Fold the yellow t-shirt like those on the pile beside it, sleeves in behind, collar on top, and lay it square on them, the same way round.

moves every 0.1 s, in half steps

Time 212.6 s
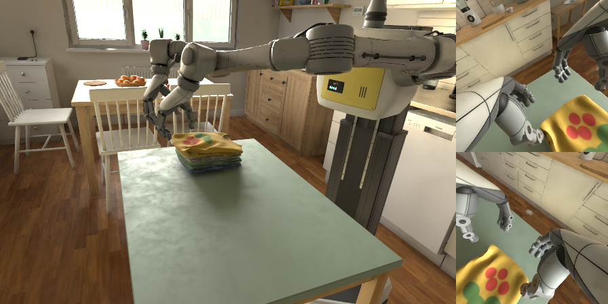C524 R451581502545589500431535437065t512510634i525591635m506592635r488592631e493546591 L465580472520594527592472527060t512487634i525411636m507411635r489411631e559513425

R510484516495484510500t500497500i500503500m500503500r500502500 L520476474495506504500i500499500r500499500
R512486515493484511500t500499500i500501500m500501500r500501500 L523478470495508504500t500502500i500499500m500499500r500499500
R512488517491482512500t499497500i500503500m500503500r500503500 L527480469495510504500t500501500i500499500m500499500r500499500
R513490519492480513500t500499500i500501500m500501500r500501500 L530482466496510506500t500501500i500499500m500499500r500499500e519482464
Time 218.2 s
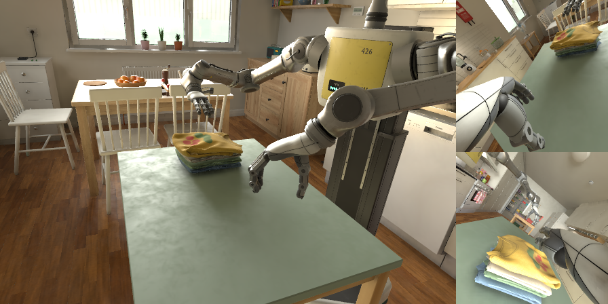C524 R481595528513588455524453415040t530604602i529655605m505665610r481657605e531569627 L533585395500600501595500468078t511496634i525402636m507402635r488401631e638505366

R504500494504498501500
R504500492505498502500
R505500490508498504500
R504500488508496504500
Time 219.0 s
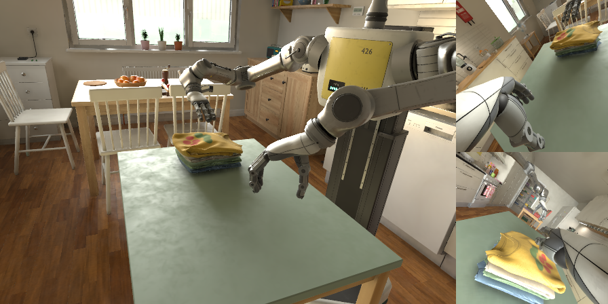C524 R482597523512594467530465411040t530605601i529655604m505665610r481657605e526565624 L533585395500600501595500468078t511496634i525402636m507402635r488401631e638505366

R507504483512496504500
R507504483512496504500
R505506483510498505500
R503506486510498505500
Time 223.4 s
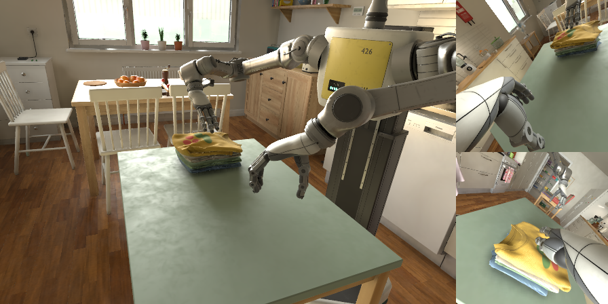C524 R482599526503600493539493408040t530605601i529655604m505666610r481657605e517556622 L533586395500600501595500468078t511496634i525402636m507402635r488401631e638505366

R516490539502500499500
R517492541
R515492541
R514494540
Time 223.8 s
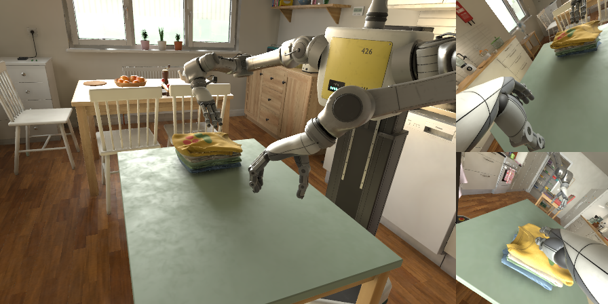C524 R485597535503600494539493408040t530605601i529655604m505666610r481657605e522551629 L533585395500600501595500468078t511496634i525402636m507402635r488401631e638505366

R513496536
R513496531e518482519
R511496524e511484513
R507498514
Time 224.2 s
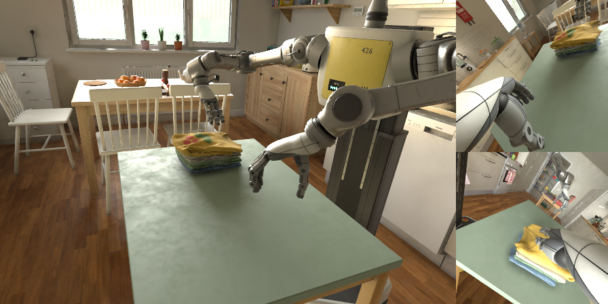C524 R487596541503600494539493408040t530605601i529655604m505666610r481657605e527548634 L533585395500600501595500468078t511496634i525402636m507402635r488401631e637505366

R505498507
hold
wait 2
R504500501
R505504502499500503500
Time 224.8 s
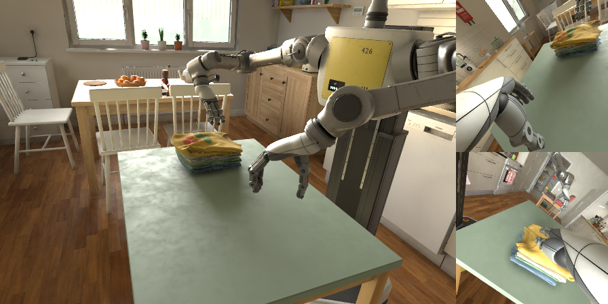C524 R487596542503600494539493408040t530605601i529655604m505666610r481657605e527547634 L533586395500600501595500468078t511496634i525402636m507402635r488401631e637505366

R506508506500500506500
R507510508501500508500
R508514510501500510500
R508518512500500511500
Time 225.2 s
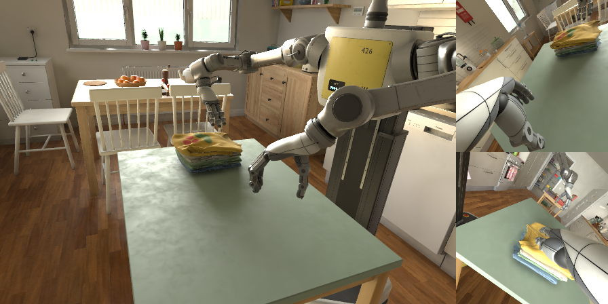C524 R488599543499600494539495408040t530605601i529655604m505666610r481657605e530548636 L533585395500600501595500468078t511496634i525402636m507402635r488401631e637505366

R508520512500500511500
R508520512501500510500
R508520512501500510500
R509520514501500508500
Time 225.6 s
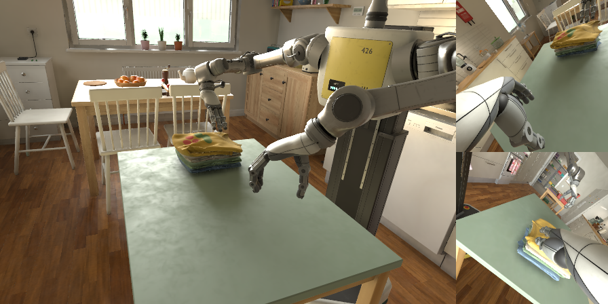C524 R489604546491599495539499408040t530605601i529655604m505666610r481657605e535549639 L533585395500600501595500468078t511496634i525402636m507402635r488401631e637505366

R508518512500500506500
R506518511499500504500
R505516507
R504514505
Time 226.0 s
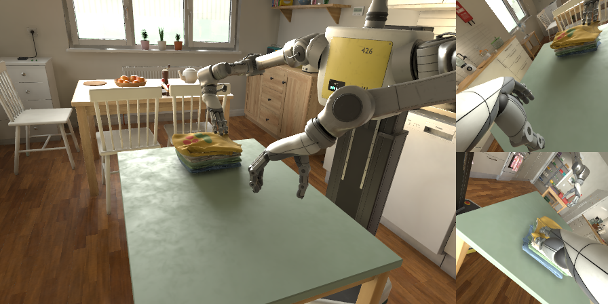C524 R490608548487599494539500408040t530605601i529655604m505666610r481657605e538551640 L533585395500600501595500468078t511496634i525402636m507402635r488401631e637505366

R503512503
R501508504
R501506504
R501506502
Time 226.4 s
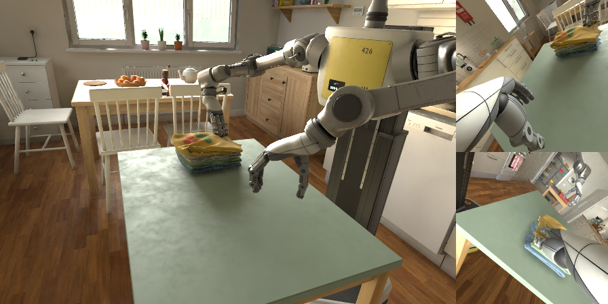C524 R490610549488599494539500408040t530605601i529655604m505666610r481657605e539552640 L533586395500600501595500468078t511496634i525402636m507402635r488401631e637505366

R501506502
R499506504
R499506504
R499506504m500497503
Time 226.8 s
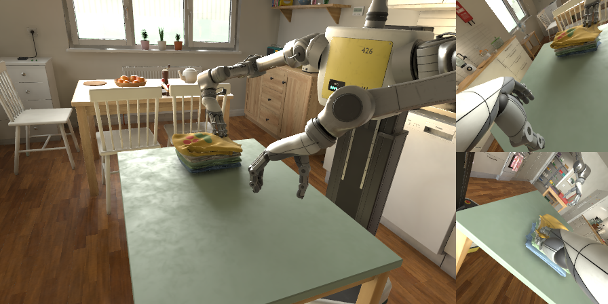C524 R489611549488599493539499408041t530605601i529655604m504668607r481657604e539553640 L533585395500600501595500468078t511496634i525402636m507402635r488401631e637505366

R500506506m500496505r499499501
R499504509
R499502509i500499501m501494507
R499502509m501493508r500498502
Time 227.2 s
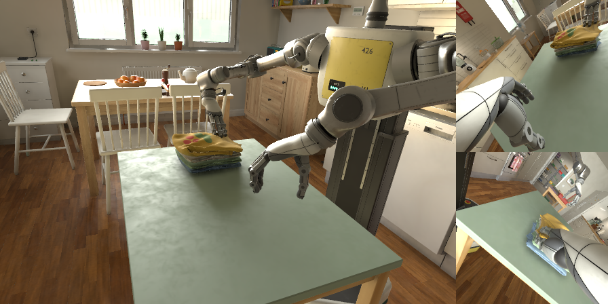C524 R489612550488599493539498408042t530605601i528656603m504669606r481657604e540553640 L533586395500600501595500468078t511496634i525402636m507402635r488401631e637505366

R499500509i501498502m501493509
R499498509m501492510
R499496509m502492510
R499494509m502491510
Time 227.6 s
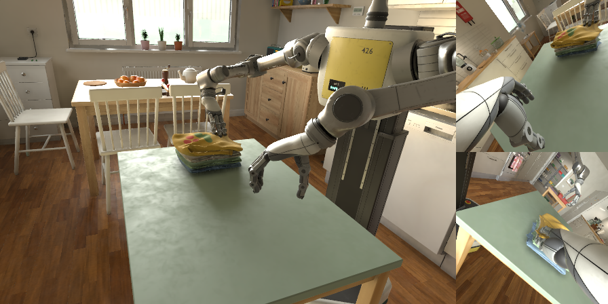C524 R489611551488599493539498408040t530605601i529654605m504667608r481656606e540552641 L533586395500600501595500468078t511496634i525402636m507402635r488401631e637505366

R499492509i500501500
R501488508r500501500
R501486508m501494506
R500482506
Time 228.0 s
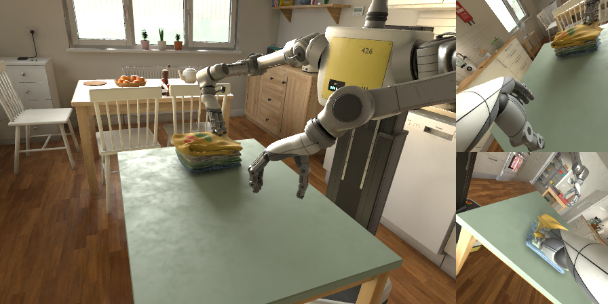C524 R488609553488599493539499408038t530605601i529655605m505663614r481657605e540550641 L533586395500600501595500468078t511496634i525402636m507402635r488401631e637505366

R501480502m500498501
R500478500m500501498
R499476496m499505495
R498476494m499506495
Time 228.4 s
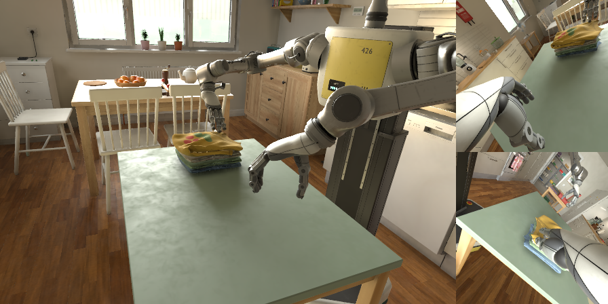C524 R488605553488599494539500408038t530605601i529655605m506661614r481657606e539548642 L533585395500600501595500468078t511496634i525402636m507402635r488401631e637505366

R497476491m499504496
R495476487
R493476481
R492478477502500499500m500499500
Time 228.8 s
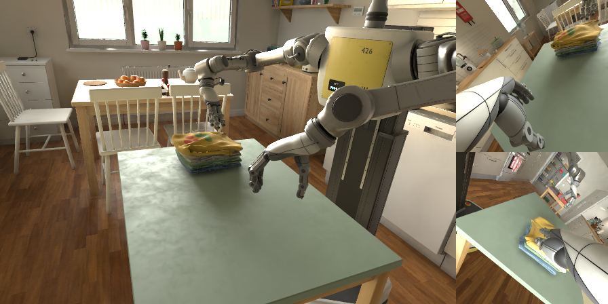C524 R486600550488599494539500408038t530605601i529655605m505663614r481657606e536546640 L533585395500600501595500468078t511496634i525402636m507402635r488401631e637505366

R491478474504500499500m500499500
R489480470504500499500m500504495
R486480467504500499500
R485480465506500498500
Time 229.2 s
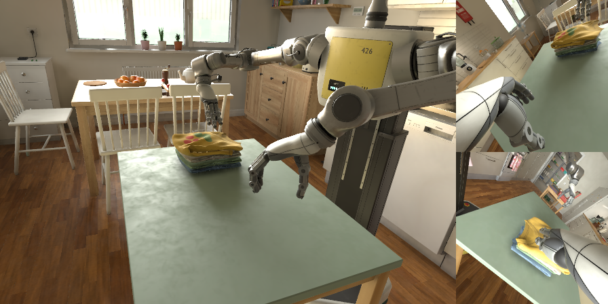C524 R484597545488599497539502408037t530605601i529655605m505661616r481657606e529544636 L533586395500600501595500468078t511496634i525402636m507402635r488401631e637505366

R485482463506500498500
R483484459506500498500
R481486458506500498500m500499500
R481488458506500498500m500503496
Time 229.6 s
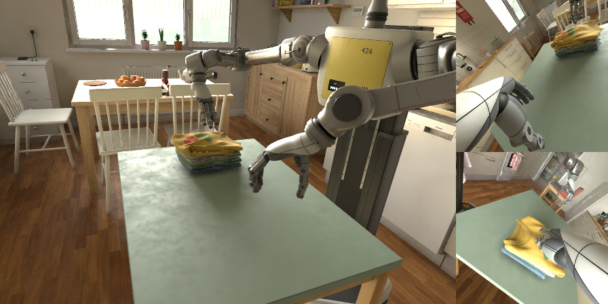C524 R480594537490600502539505408038t530605601i529655605m505662614r481657606e519544629 L533585395500600501595500468078t511496634i525402636m507402635r488401631e637505366

R481490458506500498500
R481490458506502498500
R481492458
R481496460504500501500
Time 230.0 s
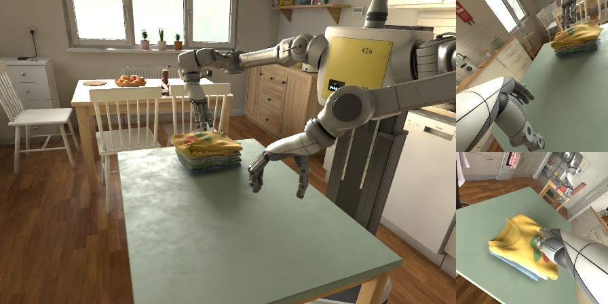C524 R475592528492599507539509408038t530605601i529655605m505662615r481657606e511547619 L533585395500600501595500468078t511496634i525402636m507402635r488401631e638505366

R482498462504500501500
R480500463504500499500
R482500466504500499500
R484502467504500501500
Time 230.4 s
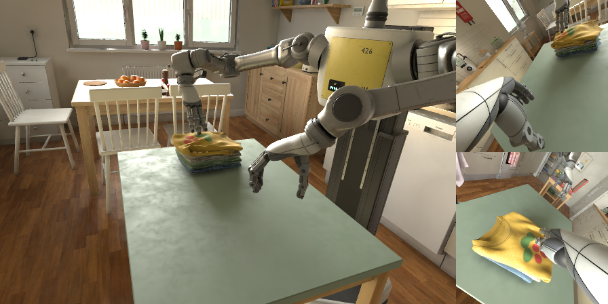C524 R470593519494599510539512409038t530605601i529655605m505662615r481657606e505550610 L533586395500600501595500468078t511496634i525402636m507402635r488401631e638505366

R485502471504500501500
R486502473
R490502478502500499500
R492502484503502501500
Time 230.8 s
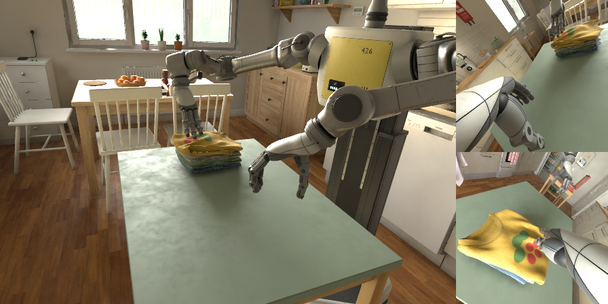C524 R467594514494599513539514409038t530605601i529655605m505662615r481657606e501552603 L533586395500600501595500468078t511496634i525402636m507402635r488401631e638505366

R494500489503502501500
R498500494
hold
R502498499
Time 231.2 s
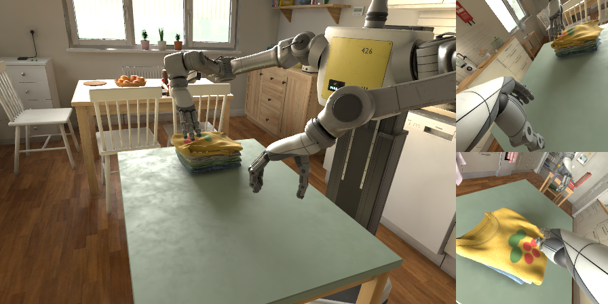C524 R466594512494599514538516409038t530605601i529655605m505662615r481657606e500552601 L533586395500600501595500468078t511496634i525402636m507402635r488401631e638505366

hold
hold
R503502501
R503506503
R504510505497500499500
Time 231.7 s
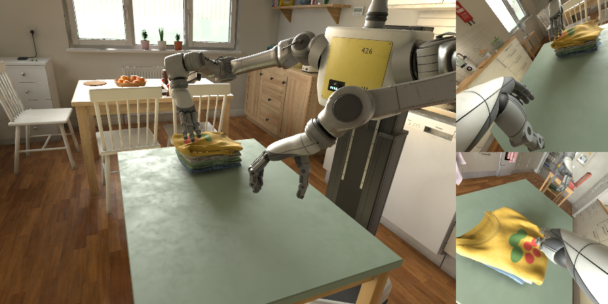C524 R466595512494599514539515409038t530605601i529655605m505662615r481657606e500553601 L533586395500600501595500468078t511496634i525402636m507402635r488401631e638505366

R506514504
R506520504497500499500
R506522506497500499500
R506520506497500499500
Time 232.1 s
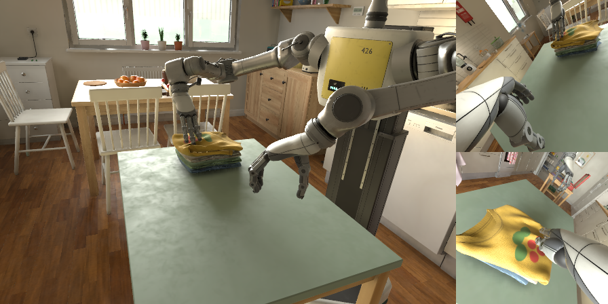C524 R467599513495599512539513409038t530605601i529655605m505662615r481657606e502555602 L533586395500600501595500468078t511496634i525402636m507402635r488401631e638505366

R506518504497498499500
R507516502
R506514500
R506508498
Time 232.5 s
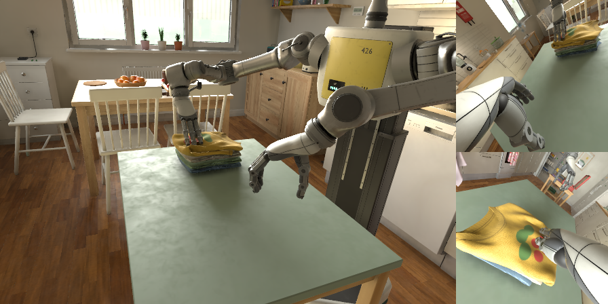C524 R468603513496599511539512409038t530605601i529655605m505662615r481657606e503557603 L533586395500600501595500468078t511496634i525402636m507402635r488401631e638505366

R504506499
R503504497m500504495
R505502496m500500499
R505502496m500505493
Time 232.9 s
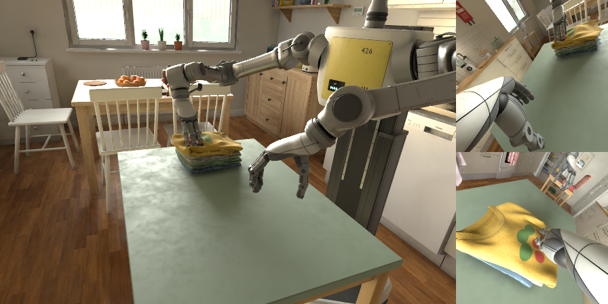C524 R468604513496599511539512409038t530605601i529655605m504662615r481657606e503557603 L533585395500600501595500468078t511496634i525402636m507402635r488401631e638505366

R505502496m500501497
R505504496m501506490
R505504496m501502495
R505504496m501504491
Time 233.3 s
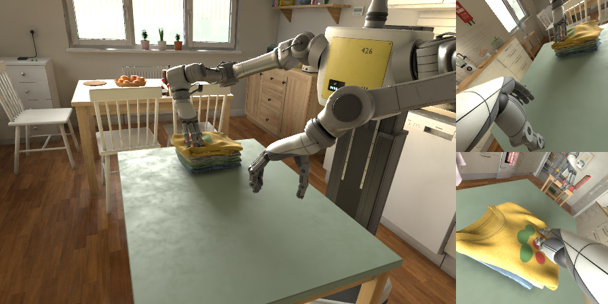C524 R469605512496599511539512409040t530605601i529655605m505665609r481657606e504558602 L533586395500600501595500468078t511496634i525402636m507402635r488401631e638505366

R504502494m500504493
R504502494m500501497
R504502494m500500501
R505500496m500498505r500500499
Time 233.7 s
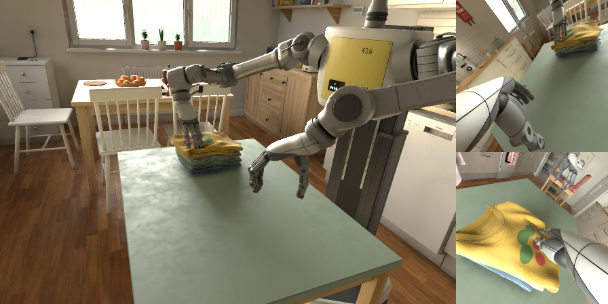C524 R469606511496599511539512409041t530605601i529655605m505668605r481657606e503559601 L533585395500600501595500468078t511496634i525402636m507402635r488401631e638505366

R505500496i500500499m500498505
R504500494m500497505r500500498
R504498494i500500499r500500499
R504498494i500499500m500499503r501500498
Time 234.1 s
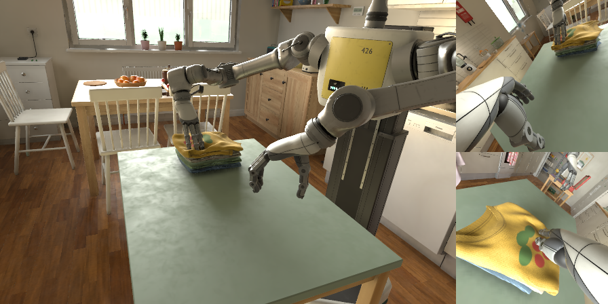C524 R470606510496599510539511409038t530605601i529653608m505665610r481654609e503559601 L533585395500600501595500468078t511496634i525402636m507402635r488401631e638505366

R504496492r501500497
R504494492i500500498r500505491
R504492492i500505492r499506489
R504488492i500506490r499503496
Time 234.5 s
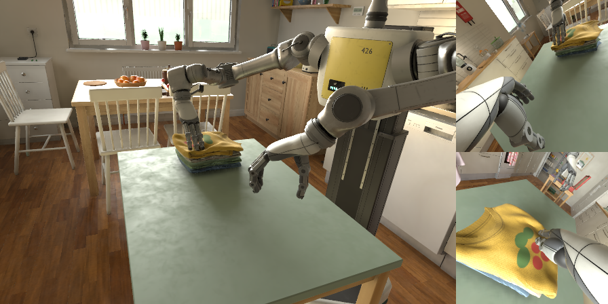C524 R470604508496599511540511409038t530605601i529652608m505664612r481658601e503559600 L533586395500600501595500468078t511496634i525402636m507402635r488401631e638505366

R504486492i500505494m499500499r499501501
R504484492i500501498m499501498r500501501
R504482492m499501498r500498503
R502480495i500499501m500500499
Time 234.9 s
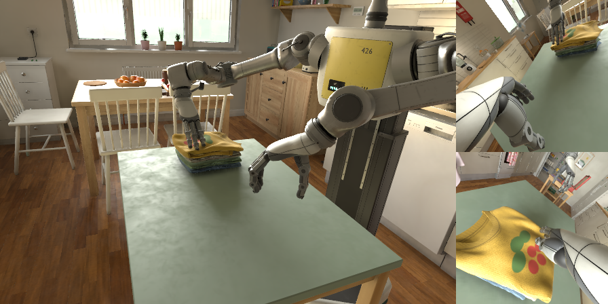C524 R471601506496599511540512409038t530605601i529655604m504662615r481657603e501558598 L533586395500600501595500468078t511496634i525402636m507402635r488401631e638505366

R502478499m500504495
R503478501
R503478503
R503478509
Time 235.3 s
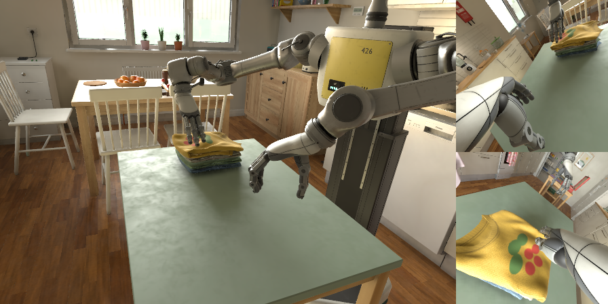C524 R471597506495599511539512409038t530605601i529655604m504663614r481656605e501556598 L533585395500600501595500468078t511496634i525402636m507402635r488401631e638505366

R503478514m501499500
R503478520
R503478526498502501500m500499500
R505480532497502499500m500506493
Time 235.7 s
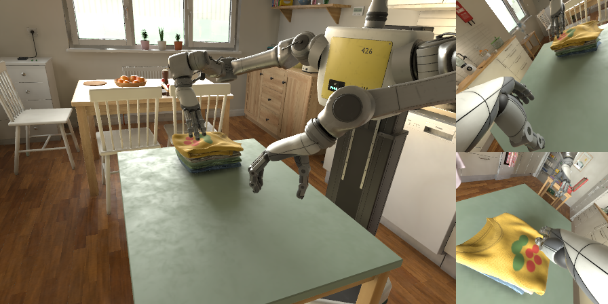C524 R471593511495599510539511409036t530605601i529655604m505659619r481656605e501553602 L533586395500600501595500468078t511496634i525402636m507402635r488401631e638505366

R504480535497502497500
R505480537495504498500
R503482539495504498500
R505484538495504498500m500499500
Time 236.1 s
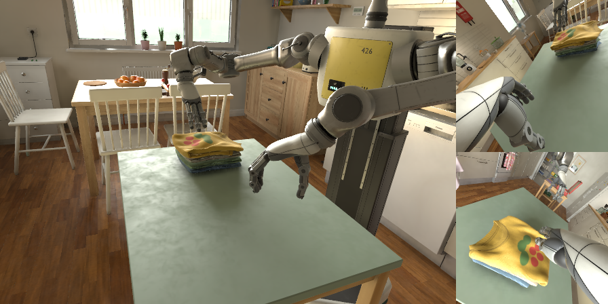C524 R471589519497600507537507407038t530605601i529655604m505663614r481656605e505550610 L533585395500600501595500468078t511496634i525402636m507402635r488401631e638505366

R503484539493504498500
R505486537493504498500
R504488535495504498500m500506493
R504490530497504497500
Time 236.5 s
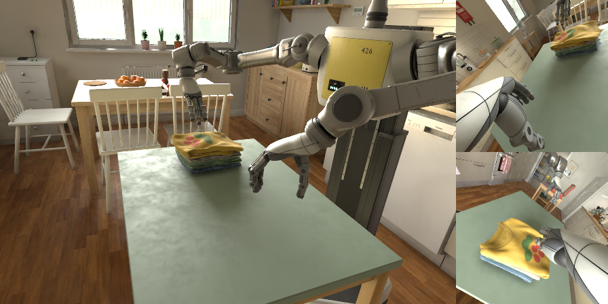C524 R472587526499600502534502406037t530605601i529655604m505661616r481656605e510546618 L533585395500600501595500468078t511496634i525402636m507402635r488401631e638505366

R502492525497502497500
R504494518497502499500
R502496512497502499500m500499500
hold
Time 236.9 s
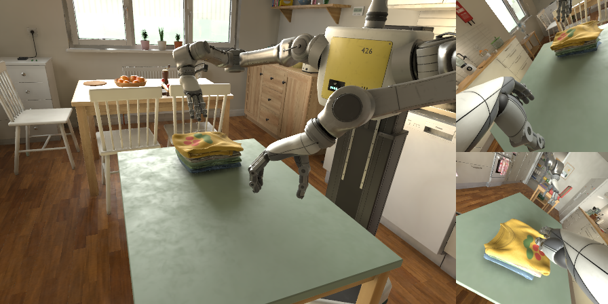C524 R472586529500600500533500406037t530605601i529655604m505661616r481656605e512545621 L533585395500600501595500468078t511496634i525402636m507402635r488401631e638505366

R503498501m500499500
Rm500506493
hold
R503496501
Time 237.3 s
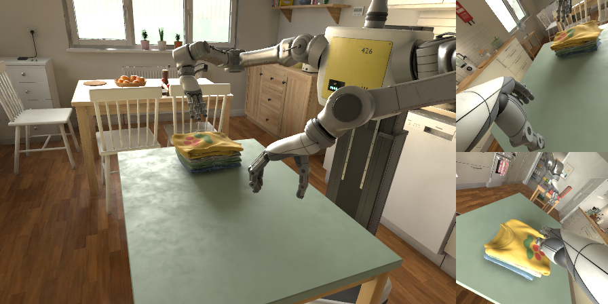C524 R472586529500600500533500406038t530605601i529655604m505662615r481656605e512545621 L533586395500600501595500468078t511496634i525402636m507402635r488401631e638505366

R501496504
R503494508500502500500m500499500
R501492515
R500490519498504501500m500499500
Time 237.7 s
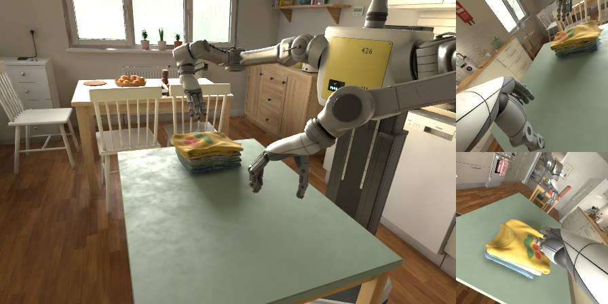C524 R472585531501600500532500405037t530605601i529655604m505660617r481656605e513544623 L533586395500600501595500468078t511496634i525402636m507402635r488401631e638505366

R499488526498506501500m500506493
R498484530498508501500
R498482535498508501500m500507492
R497482539497508499500
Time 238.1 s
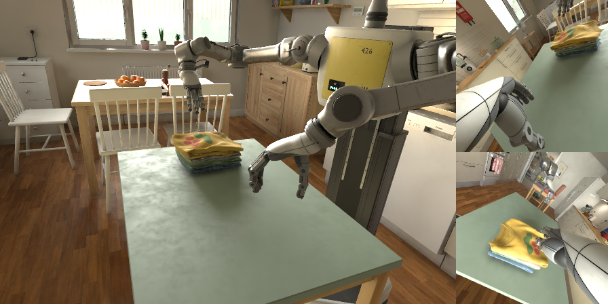C524 R471582537500600498527498404038t530605601i529655604m505662614r481656605e517541627 L533585395500600501595500468078t511496634i525402636m507402635r488401631e638505366

R497480544497508499500
R497478546497510499500m500499500
R498478547497510499500
R496478548498510501500
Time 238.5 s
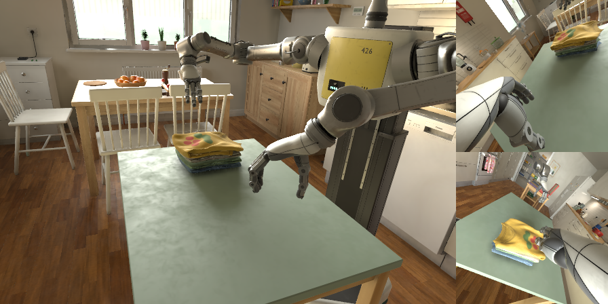C524 R470578546501600495520495402037t530605601i529655604m505660617r481656605e523537633 L533585395500600501595500468078t511496634i525402636m507402635r488401631e638505366

R496478548498510501500m500506493
R496478548497512499500
R496478548497512499500
R495478546497510499500
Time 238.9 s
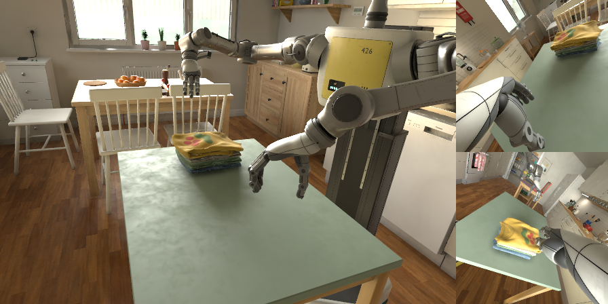C524 R468573558500600492511492401038t530605601i529655604m505663613r481656605e529536638 L533585395500600501595500468078t511496634i525402636m507402635r488401631e638505366

R497478544498508501500m500499500
R497480539498508501500
R498482537499508498500
R499484532499508498500m500505493
